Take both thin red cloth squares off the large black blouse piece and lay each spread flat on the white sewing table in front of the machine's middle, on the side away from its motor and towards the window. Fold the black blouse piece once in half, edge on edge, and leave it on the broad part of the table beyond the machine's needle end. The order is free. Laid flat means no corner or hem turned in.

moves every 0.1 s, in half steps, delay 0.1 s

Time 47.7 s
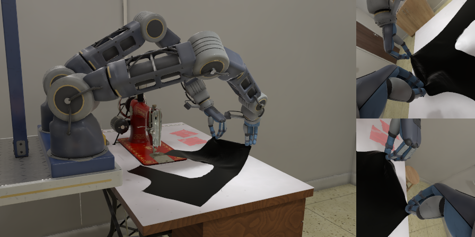C514 R571602565501600503525497597000t516536604i517547606m504544604r490544601e523517482 L543602588500600500413500550000t514467605i518455605m503455604r490456601e478497567

R510476454507512493500 L523474461505502491500
R512468437510518493500 L532466445510502490500
R515462424512522490500 L540460433511504485500e497472456
R518460419511522488500 L543458428512504484500
R518458419511522488500 L543456428512502484500
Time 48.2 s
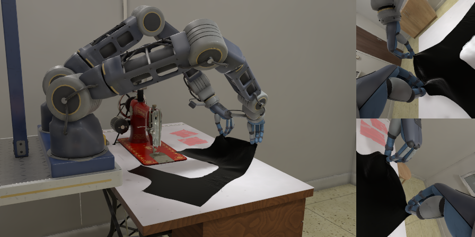C514 R575595552508599509537489592000t516536604i517547606m504544604r490544601e520509470 L551595576509599506414504551000t514467605i518455605m503456604r490456601e477491561

R517458417512524490500 L543456428512502484500
R518458416514524488500 L545456430512504484500
R520458420514524488500 L548454436512506484500
R523460431511524488500 L549456447509508484500
R526462440511522488500 L549460456508510486500
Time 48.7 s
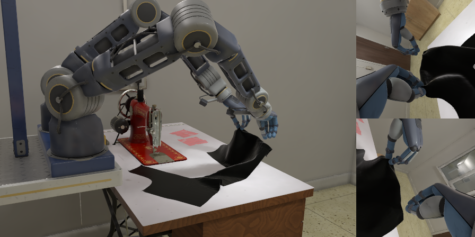C514 R580584530522596517554473580000t516536604i517546605m504544604r490544601e512500452 L564583558523596517417511555000t514467605i518455605m503456604r490456601e475486551

R531462449509520487500 L551462465507512487500
R536460455508518488500 L554462471507514487500
R541458462505518488500 L556462478505516488500
R545458466505518488500 L557464482505516488500
R546460471507518487500 L556464487507516490500
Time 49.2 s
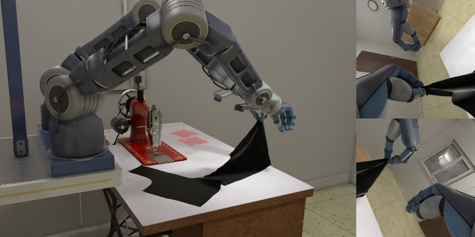C514 R590574517535591519564461566000t516536604i517546605m504544604r490544601e507495446 L579573549537591519426516565000t514467605i518455605m503456604r490456601e478488546

R543464471507518487500 L553466487507516490500
R533468479504514490500 L542472487504512490500
R522478488503508494500 L525482493501508493500
R510488493503504497500 L511490497
L503494500501500499500
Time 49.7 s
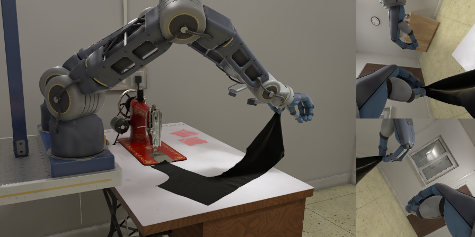C514 R601565510546587518569452555000t516536604i517546605m504544604r490544601e506494447 L592566545546587518436519575000t514467605i518455605m503456604r490456601e483495545

R497498500
hold
hold
L497498500
hold
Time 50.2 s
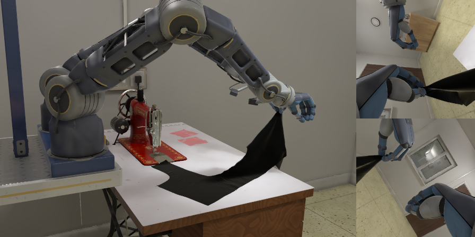C514 R602565510547587518569451554000t516536604i517546605m504544604r490544601e506494447 L593565545547587518436519575000t514467605i518455605m503456604r490456601e483495545

hold
hold
hold
hold
hold
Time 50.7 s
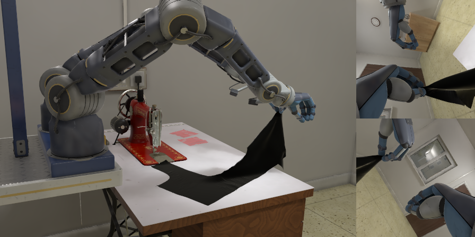C514 R601565510547587518569451554000t516536604i517546605m504544604r490544601e506494447 L593565545547587518436519575000t514467605i518455605m503456604r490456601e483495545

hold
hold
hold
hold
hold
